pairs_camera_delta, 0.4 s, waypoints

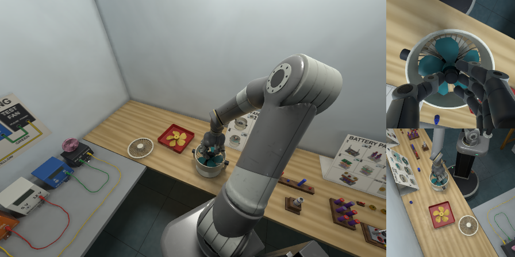R 105 141 885, -5 69 72, -100 -9 1, 25, tips 0 -23 175, 30 18 177, 0 25 178, -30 19 177. Base. Head -27 46. Camera 891, 0 -70 -72

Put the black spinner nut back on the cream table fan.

position x=-1 y=+2 z=-2 rotation rx=+0.0 ry=+34.3 rz=+35.3 grip=-15 thumb thumb_x=+0 thumb_y=+4 thumb_z=-1 index index_x=+0 index_y=+1 index_z=+0 middle middle_x=+0 middle_y=-8 middle_z=-3 ring ring_x=+0 ring_y=+0 ring_z=+0 | base forward=+0 left=+0 turn_left=+0.0
